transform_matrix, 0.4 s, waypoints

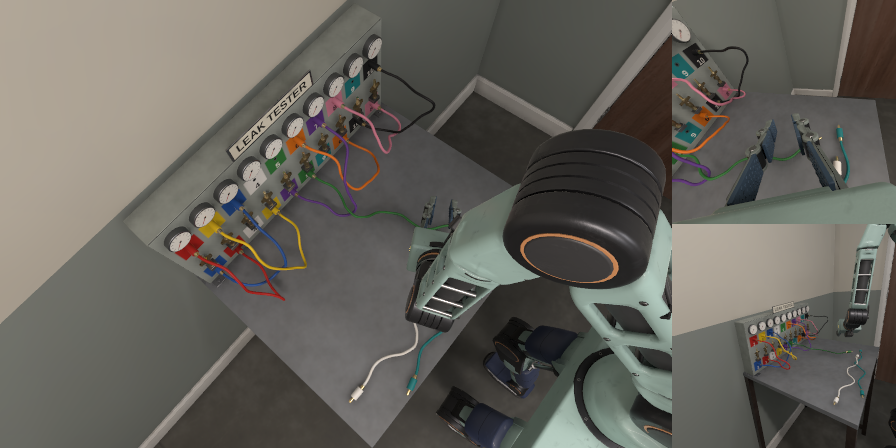R 434 -125 139, 37 -75 -55, -89 -45 0, 29. Base. Camera 319 224 938, 30 -21 -93, -75 -65 -10
matrix: 0.247 -0.895 0.372 0.434 -0.495 -0.446 -0.746 -0.125 0.833 0.000 -0.553 0.139; gripper: 0.029
base: 0.000 0.000 0.000

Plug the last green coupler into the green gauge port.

matrix: 0.158 -0.961 0.226 0.409 -0.537 -0.276 -0.797 -0.152 0.829 0.004 -0.560 0.110
